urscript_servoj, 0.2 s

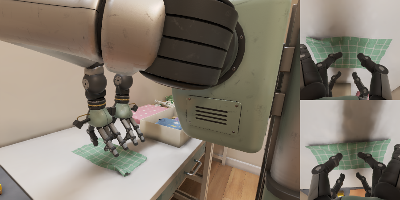R joints 114 14 -121 116 -53 10 8, 432 -23 59, -1 9 -100, -100 -1 1, 38, tips 0 -29 145, 23 103 129, 0 27 146, -23 102 129. L joints 100 28 -105 118 -71 2 0, 437 69 60, 1 -11 -99, 100 0 1, 38, tips 0 28 145, 23 -102 129, 0 -27 146, -23 -102 129. Torso joints 649. Base. Camera -20 453 352, 54 -82 -19, -83 -55 5
servoj([1.9896, 0.2505, -2.1168, 2.0160, -0.9253, 0.1807, 0.1412]) # right
rq_move(178) # right
set_thumb([0.000, -0.029, 0.145]) # right
set_index([0.023, 0.103, 0.129]) # right
set_middle([0.000, 0.027, 0.146]) # right
set_ring([-0.023, 0.102, 0.129]) # right
servoj([1.7530, 0.4930, -1.8379, 2.0636, -1.2315, 0.0434, -0.0080]) # left
rq_move(179) # left
set_thumb([0.000, 0.028, 0.145]) # left
set_index([0.023, -0.102, 0.129]) # left
set_middle([0.000, -0.027, 0.146]) # left
set_ring([-0.023, -0.102, 0.129]) # left
set_torso([0.649])
set_base([0.000, 0.000, 0.0000])

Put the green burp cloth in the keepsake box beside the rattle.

servoj([1.9751, 0.2435, -2.1229, 2.0074, -0.9209, 0.1687, 0.1379]) # right
set_index([0.023, 0.102, 0.129]) # right
servoj([1.7434, 0.4864, -1.8476, 2.0623, -1.2337, 0.0291, -0.0056]) # left
rq_move(178) # left
set_index([0.023, -0.103, 0.129]) # left
set_ring([-0.023, -0.103, 0.129]) # left
set_base([0.000, 0.000, -0.0003])
